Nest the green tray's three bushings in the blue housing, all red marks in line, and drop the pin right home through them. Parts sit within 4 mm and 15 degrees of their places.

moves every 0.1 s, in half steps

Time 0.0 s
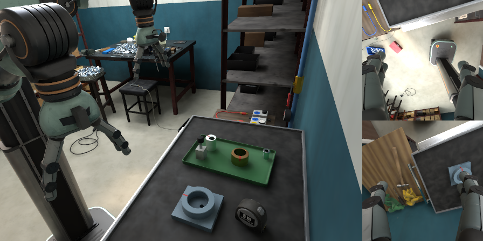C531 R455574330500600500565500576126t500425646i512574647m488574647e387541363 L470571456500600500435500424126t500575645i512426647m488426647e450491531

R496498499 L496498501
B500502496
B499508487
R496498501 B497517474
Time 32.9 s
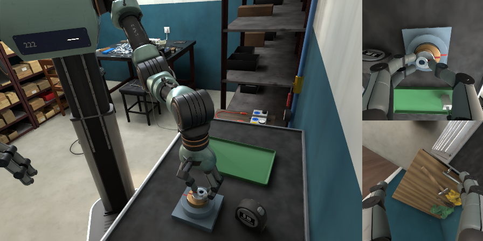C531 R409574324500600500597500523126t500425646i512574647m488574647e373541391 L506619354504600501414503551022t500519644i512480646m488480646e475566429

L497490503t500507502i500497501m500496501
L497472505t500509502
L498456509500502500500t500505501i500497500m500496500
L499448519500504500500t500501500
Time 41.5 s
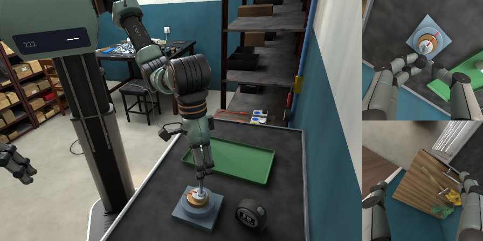C531 R408574324500600500597500524126t500425646i512574647m488574647e373541391 L506602355506599490476511597007t500512643i512484646m488491645e478568433

Lt500517506i500482505m500474507
Lt500562501i500440499m500437502
Lt500584485i500421485m500417488
Lt500564481i500440482
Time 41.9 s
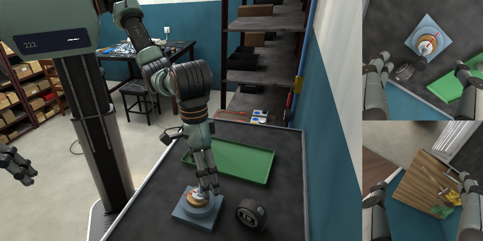C531 R409574324500600500597500523126t500425646i512574647m488574647e373541391 L507605355505599491476510597126t500580641i512420644m488424645e478569433

Lt500533482i500470485m500468485
Lt500514489i500485489m500482487
Lm500489492
hold
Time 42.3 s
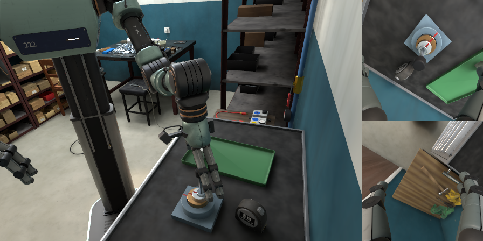C531 R409574324500600500597500524126t500425646i512574647m488574647e373541391 L506605356506599491476510597126t500601627i512399630m488399630e478569434

L498502500
L498516499502500501500
L495536497505500503500
L495558495507500504500
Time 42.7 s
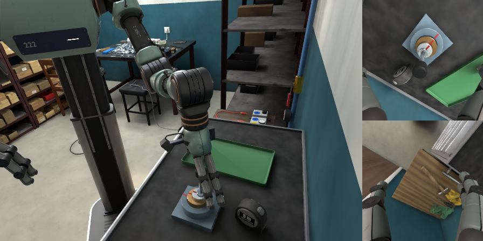C531 R409574324500600500597500523126t500425646i512574647m488574647e373541391 L506610355504600493476507597126t500602626i512398629m488397629e477568433

L497574495510500506500
L500570498507500504500
L498552500
L499542502
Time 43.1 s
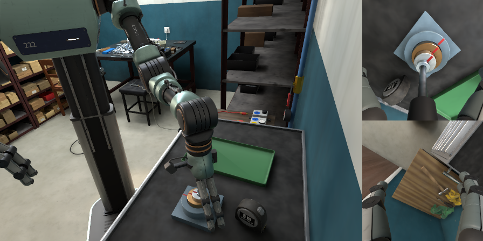C531 R409574324500600500597500524126t500425646i512574647m488574647e373541391 L506624354501600498476502597126t500602626i512398629m488397629e476567430

L499536504500500500500
L498546509
L498556507
L499558504
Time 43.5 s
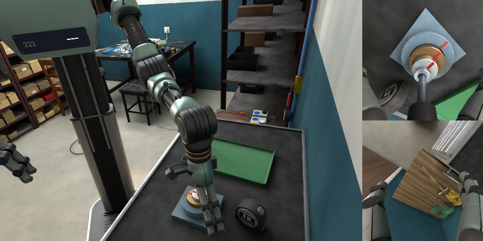C531 R408574325500600500597500524126t500425646i512574647m488574647e373541391 L506630354502600497476503597126t500602626i512398629m488397629e476565429

L499560504
L500558506
L498556509
L496554509
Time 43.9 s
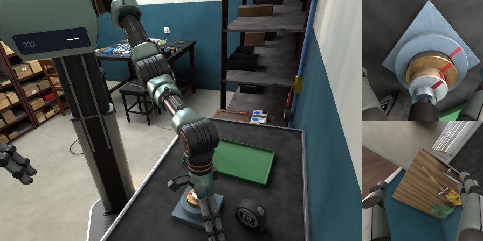C531 R408574324500600500597500524126t500425646i512574647m488574647e373541391 L507638353501600497476503597126t500602626i512398629m488397629e475564427

L496550509
L498538509
hold
hold
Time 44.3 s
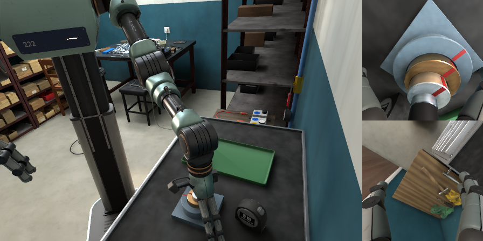C531 R408573325500600500597500524126t500425646i512574647m488574647e373541391 L507639353502600496476504597126t500602625i512398629m488397629e475562425

hold
L497522513500500500500
L497502513498500499500
L497470513502500501500
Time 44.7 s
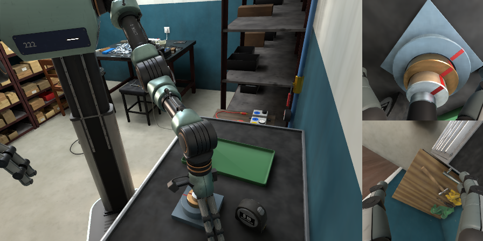C531 R409574323500600500597500523126t500425646i512574647m488574647e373541390 L506638353502600495476505597126t500602625i512398629m488397629e475566428

L499434511507500502500
L498406507
L494398508
L493398506
